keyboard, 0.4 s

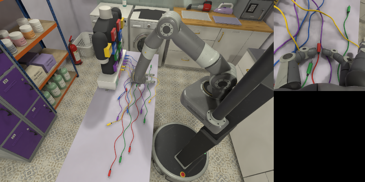R 52 878 866, 8 78 62, 99 -15 6, 13, tips 0 -19 158, 30 124 157, 0 17 160, -30 125 157. Base. Camera 887, 3 76 64, 100 -3 0

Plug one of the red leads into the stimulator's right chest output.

> x9 thumb 0 5 -1 middle 0 -5 0
